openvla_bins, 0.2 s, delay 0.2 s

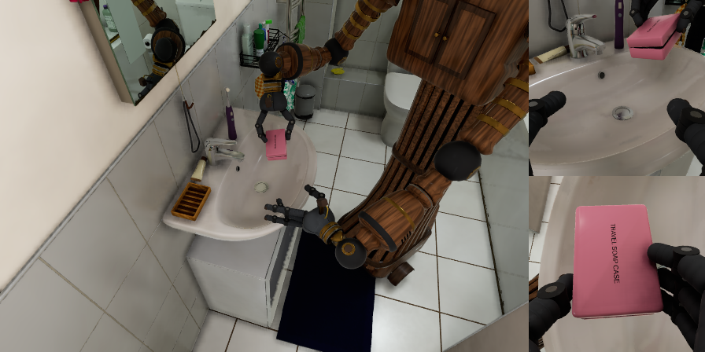R 38 -134 1068, 8 96 25, -99 4 14, 61, tips 0 -41 145, 23 33 146, 0 38 147, -23 37 146. L 90 59 933, -54 -57 62, 84 -36 40, 86, tips 0 53 145, 23 -103 129, 0 -51 147, -23 -103 129. Camera 818, -3 -66 -75

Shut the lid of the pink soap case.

121 108 148 146 154 149 93 128 128 128 128 128 128 128 128 128 128 128 128 128 128 128 128 128 128 175 128 128 128 128 128 128 128 128 128 128 128 128
